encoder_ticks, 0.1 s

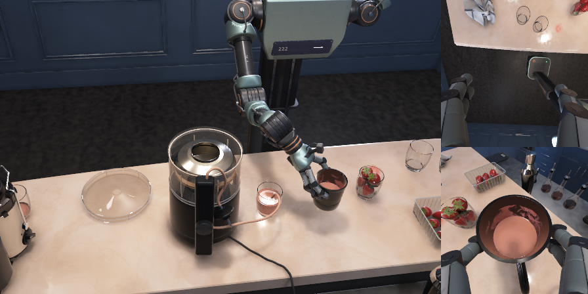R joints 44 -3 74 36 -85 44, 709 -72 147, 42 62 -66, 82 -57 0, 77, tips 0 -47 145, 12 49 147, -12 45 146. L joints 17 136 86 -45 110 -93, 324 499 516, 0 0 -100, 0 -100 0, 126, tips 0 75 145, 12 -74 147, -12 -74 147. Torso joints 936. Camera 1631 -563 1119, -75 14 -65, 15 99 4
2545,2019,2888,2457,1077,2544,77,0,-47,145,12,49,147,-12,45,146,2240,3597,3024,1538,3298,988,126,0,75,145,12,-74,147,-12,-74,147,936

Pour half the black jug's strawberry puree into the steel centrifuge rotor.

2578,2056,2931,2471,1027,2606,62,0,-11,137,12,19,143,-12,14,141,2240,3596,3024,1537,3298,988,126,0,75,145,12,-74,147,-12,-74,147,936
